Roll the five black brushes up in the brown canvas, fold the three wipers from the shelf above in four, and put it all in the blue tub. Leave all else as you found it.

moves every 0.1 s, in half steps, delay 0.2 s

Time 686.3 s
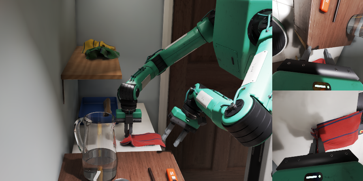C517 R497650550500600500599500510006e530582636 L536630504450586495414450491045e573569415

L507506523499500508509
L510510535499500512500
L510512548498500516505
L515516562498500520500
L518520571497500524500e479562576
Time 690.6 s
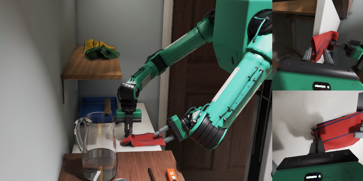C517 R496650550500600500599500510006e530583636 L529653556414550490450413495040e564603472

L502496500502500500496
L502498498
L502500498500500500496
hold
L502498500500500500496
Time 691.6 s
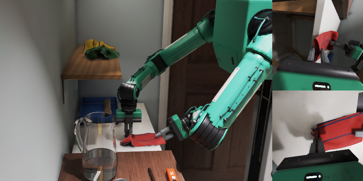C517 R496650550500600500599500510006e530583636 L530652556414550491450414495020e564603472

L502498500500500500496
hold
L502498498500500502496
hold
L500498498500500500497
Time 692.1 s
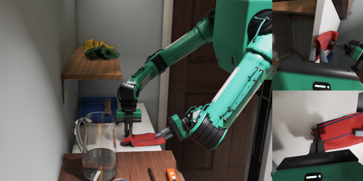C517 R496650550500600500599500510006e530583636 L530652556414550490450414495010e564603472

hold
L500500500500500500497
hold
hold
L502502500500500498505
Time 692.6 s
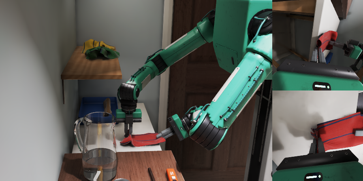C517 R497650550500600500599500510006e530582636 L530652556414549490451413495004e564602472

hold
hold
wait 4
R500500498500500500508
R500500498500500500510
R500502498500500500503
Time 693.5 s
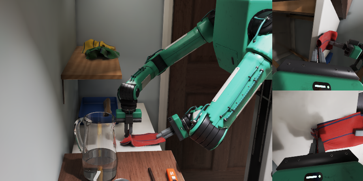C517 R496650550500600500599500510006e530583636 L530652556414550490451413495004e564603472

R498502498500498500496
R498502498
R496502498500500500504
R492502497
R486500496
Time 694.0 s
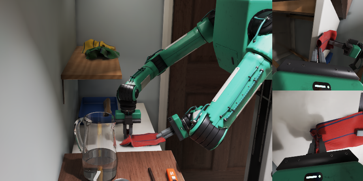C517 R496651550501600500599499511012e530583635 L530652556414550490451413495004e564603472

R480500498
R474498497
R468498496
R462496496 L502502500500500498505
R464498494
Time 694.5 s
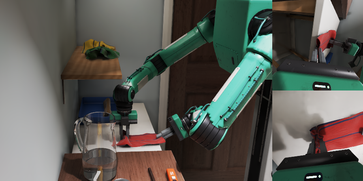C517 R492652549502600501599498511015e529582633 L530652556414550490451413495004e564602472

R464498494
R460496495
R460496495498502504500e488486484
R456494495
R454494495499502506510
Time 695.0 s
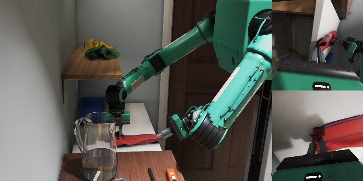C517 R484652547503600501599497512015e527581628 L530652556414550491450413495004e564602471

R466498494500500502503 L502500500500500500505
R472496495
R480498498500500502496
R484498498
R492498499500500500496
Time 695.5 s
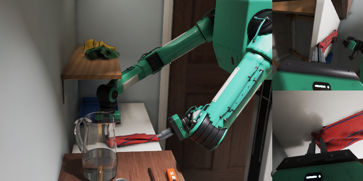C517 R473651546501600500599499511016e524578623 L530652556414550491450413495003e564603472

hold
R502498500500500502496
hold
hold
hold
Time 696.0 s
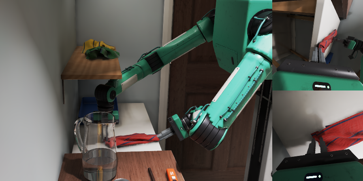C517 R472651546500600500599500511016e524577621 L530652556414550491450413495003e564603472

hold
hold
R502498498
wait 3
R501498506500492500500
R500500514500484500500
R500500516500482500500
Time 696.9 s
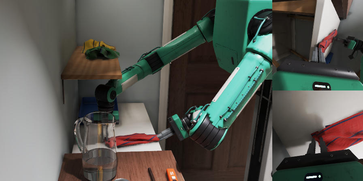C517 R472651546500600500599500511016e524577621 L530652556414550491450413495003e564603472

R500500514500484500500
R501498508500490500500
R502498504
hold
hold
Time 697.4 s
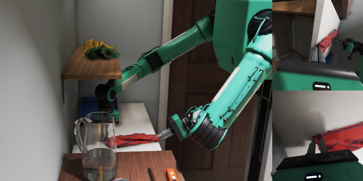C517 R471652549500600500597500524016e524577624 L530652556414550491450413495003e564603472

hold
R502500498
R502502498
R502504500
R502504500
R502502500
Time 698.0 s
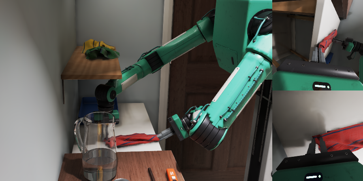C517 R471652549500600500597500524016e524577624 L530652556414550491450413495003e564603472

R502504500500500500507
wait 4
R502502500
hold
hold
hold
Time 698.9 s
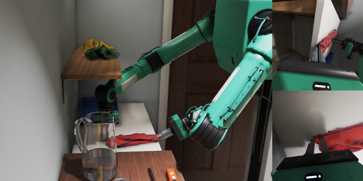C517 R471653549500600500597500524023e524577624 L530652556414550491450413495003e564603472

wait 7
R504504500
hold
hold
R502502500
hold
hold
hold
hold
hold
R504504500
hold
hold
R502502500
hold
hold
hold
hold
R504504500
hold
hold
R502502500
hold
hold
hold
hold
R504504500
hold
hold
R502502500
hold
hold
hold
hold
hold
R504504500500500500506
hold
R504502500
R502498500
R502496500500500500506
hold
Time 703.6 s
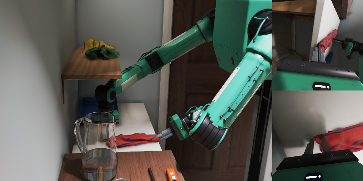C517 R471653549500600500597500524028e524577624 L530652556414550491450413495003e564602472

R502500500500500500506
R502502500
R502502500
hold
R502502500
hold
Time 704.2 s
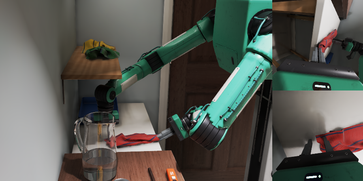C517 R471653549501600500597499524040e524577624 L530652556414550491450413495003e564602472

hold
L500500500500500500510
L502498500500500500508
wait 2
L502498498500500500511
hold
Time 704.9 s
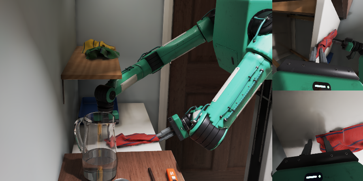C517 R471653549501600500597499524040e524577623 L530652556414550491450414495011e564603472

L508494501500500500505
L514490504500500496500
L519486506503498494500
L519482506505496493500
L517480508509494491500
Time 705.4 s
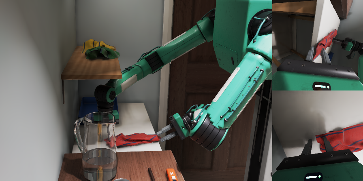C517 R471653549501600500597499524040e524577623 L532650557415552491448415494027e564603471

L515480510513490489500
L511482509517486490500
L503486508521484492500e507506505
L495488507523480495500
L491490507523480495500
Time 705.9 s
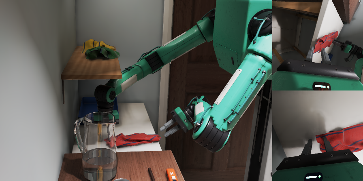C517 R471653549501600500597499524040e524577623 L535646559421561490442421479027e567605472

L491492507523480495500
L491492507525478493500
L491490507525478493500
L491490507525480495500
L489492507525480495500
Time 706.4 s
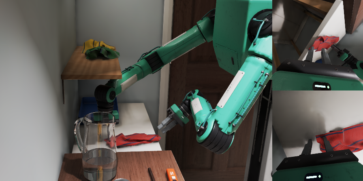C517 R471653549501600500597499524040e524577623 L533644561427568489445433451027e571607473

L491492507525478495500
L489492507523478495500e509506507
L489494505523478495500
L489496505521478494500
L488498503521476494500
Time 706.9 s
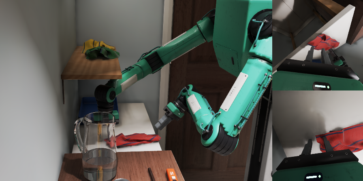C517 R471653549501600500597499524040e524577623 L529642563434574491454450427027e575610475

L486500502519474494500
L486504502517474494500
L486506502515472494500
L486508500515472494500
L484508500515472494500
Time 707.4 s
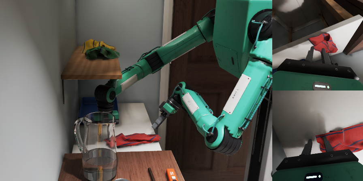C517 R471653549501600500597499524040e524577623 L525642564441580490472467410027e580613479

L484508500515472494500e505504523
L484508500515472494500
L486506500515472494500
L486508498515472492500
L484508500515472492500
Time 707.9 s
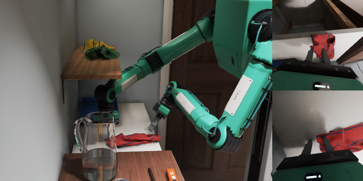C517 R471653549501600500597499524040e524577623 L521645564450585486496481402027e583614486

L484508500515470494500
L486506500515472494500
L486506500513474493500
L488506501511478495500
L490504499508482497500
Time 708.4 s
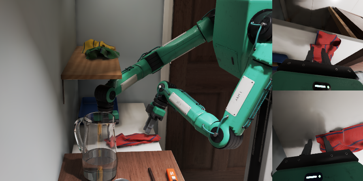C517 R471653549501600500597499524040e524577623 L516647564460591486522495403027e586616493

L494502499506488499500
L498500500504492498500
hold
hold
hold
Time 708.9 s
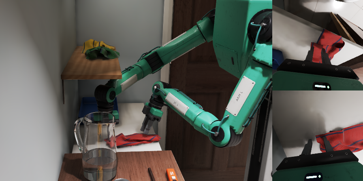C517 R471653549501600500597499524040e524577623 L514649564465593487535500406027e587616497

L498504500503502492500e488496499
L494510501506502487500
L492510503508500485500
L494510503506500485500
L498504502503500490500
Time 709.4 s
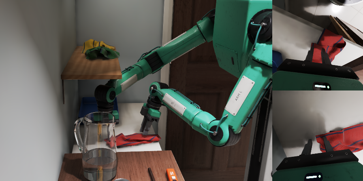C517 R471653549501600500597499524040e524577623 L513650564471595490534500406027e586615498

L500500500502500496500
hold
hold
L502500498
L502502498
L502504500
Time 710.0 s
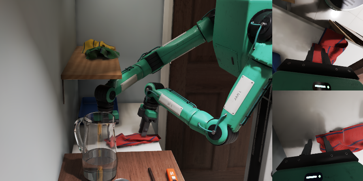C517 R471653549501600500597499524040e524577623 L512651565477597492534500406027e584615499

L500504500
L500504500500500500496
hold
hold
hold
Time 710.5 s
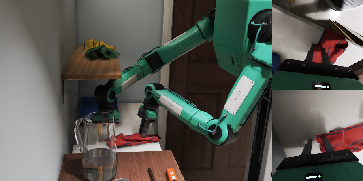C517 R471653549501600500597499524040e524577623 L512652565477597492534500406026e585615499

L502502500500500500496
hold
L502502500500500500497
L502504498
L502504498500500500497
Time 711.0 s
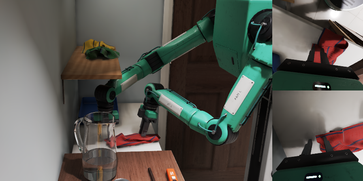C517 R471653549501600500597499524040e524577623 L512652565477597492534500406020e584615499

hold
hold
L502502498
L502502498500500500496
L502504498500500500505
hold
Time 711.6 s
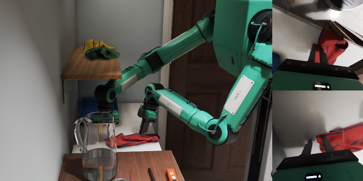C517 R471653549501600500597499524040e524577623 L512652565477597492534500406015e584615500

hold
L502504498500500500505
hold
hold
hold
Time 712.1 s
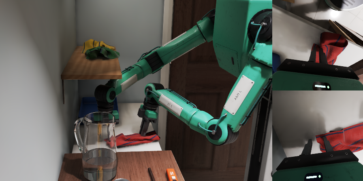C517 R471653549501600500597499524040e524577623 L512652565477597492534500406012e585615499

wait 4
L500490500
L498482500
L496478502500500500505
L496478502500500500505
L498484500500500500505
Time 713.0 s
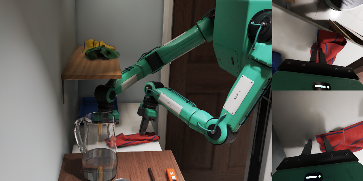C517 R471653549501600500597499524040e524577623 L512650565477597492534500406008e584614500

L500494498500500500505
L502498498
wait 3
R502498500
R502494500
R502490500
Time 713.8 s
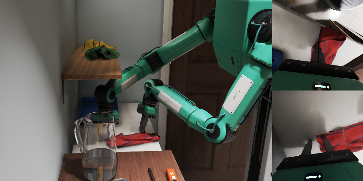C517 R471653549501600500597499524040e524577623 L511647565477597492534500406002e583614500

R502484500
R505478505500500502500 L502498500500500502500
R507478511500502502500 L504496500
R510480517500504504500 L506494501500502504500
R511482523499504506500 L506494501500504504500
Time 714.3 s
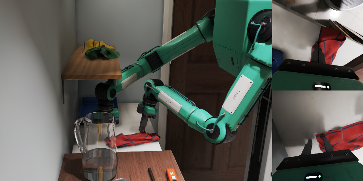C517 R472650550500600500597500524040e523576626 L511647565477597492534500406002e583614500

R514484532499506508500 L506494501497504506500
R517488540499508508500 L508494501497504506500
R519490545499510510500 L510492501499504506500
R519490543499510510500 L508490501499504508500
R518490538499508508500 L508492501497504508500
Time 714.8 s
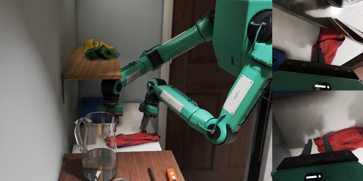C517 R475646558494600499598506519040e526576637 L512646565473596491531500405002e584614499

R514492532499506506500 L506494499
R511496523499504506500 L504496498500502504500
R508496515500504504500 L504496498
R505496507
hold
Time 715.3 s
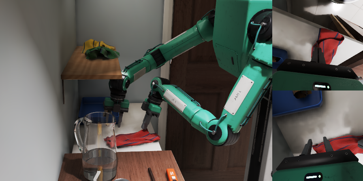C517 R478644567486599498598514512040e531576649 L514644566467594491528500404002e585615498

R502498498
hold
hold
L506498499500502502500
L510498499500504502500
L516500498500504504500
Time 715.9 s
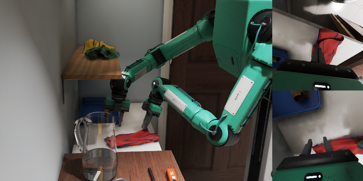C517 R479644568486599498598514511040e531576651 L514644566467594491528500404002e585615497

L520498498500506504500
L525498497497508506500
L529500497497508506500
L530500498499508506500
L529502495499508506500e511504477
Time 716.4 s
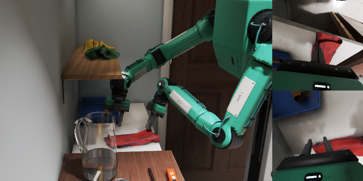C517 R479644568486599499598514511040e531576651 L519644566462592491522500402002e588616495

L529504495500508504500e509502477
L529506495500508502500
L529508495500506502500
L527510495500506500500
L523508497500506500500
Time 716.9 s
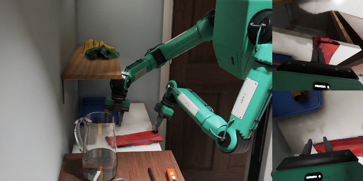C517 R479644568486599499598514511040e531576650 L527646565458591494515500401002e592618489

L519506496500504500500
L517506496500504500500
L512504497
hold
hold
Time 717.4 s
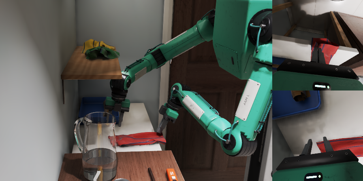C517 R479644568486599499598514511040e531576650 L532648564458591496511500401002e596618485

hold
L502500498500500500510
L502500498500500500507
hold
hold
L502500500500500500508
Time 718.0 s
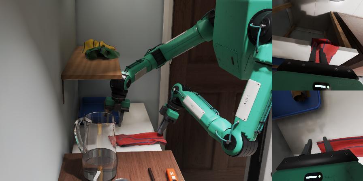C517 R479644568486599499598514511040e531576650 L532648564458591495511500401011e596619485

hold
L504502500500500502508
L504504500
L506502501500502500510
L508496499498506502500
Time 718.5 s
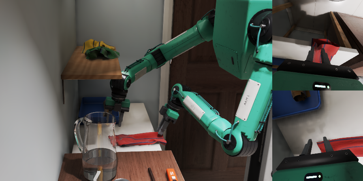C517 R479644568486599499598514511040e531576650 L532649564458591495511500401024e597619485

L510490499493510505507
L514482500491514507500
L518480498489516509500
L521480496485520510500
L519482496483524510505e478494483
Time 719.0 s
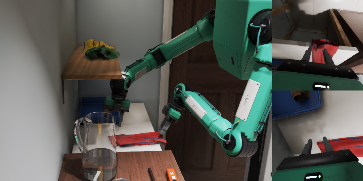C517 R479644568486599499598514511040e531576650 L534647565454589495503496400041e596618484

L517488496481524510500e476492483
L515494494480522512503e480492486
L515500494481522510500
L513502493479522510500
L513502495479524510500
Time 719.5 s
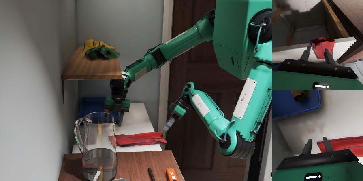C517 R479644568486599499598514511040e531576650 L539644564444583491484479404049e592617480

L513502495479524510505
L513502493479522510500
L513502493479522510503
L511500493478522512500
L513502493480522512500
